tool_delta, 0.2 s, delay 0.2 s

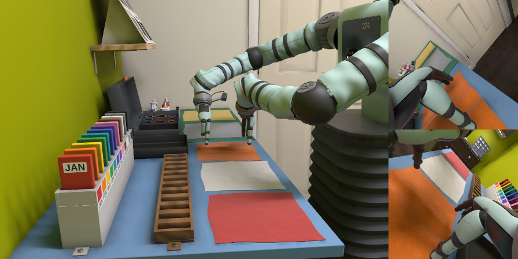R 32 298 1038, 0 100 0, -6 0 -100, 61, tips 13 -11 103, 13 89 103, 5 36 63. L 169 298 1029, -1 100 0, -5 0 -100, 81, tips 13 11 103, 18 -89 104, 3 -90 105. Base. Camera 345, -1 25 97, 100 3 0

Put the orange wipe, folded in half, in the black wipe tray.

R500500500500500500520t500500500i505500501m499547542 Lt500500500i499500500m500501500 B500500500
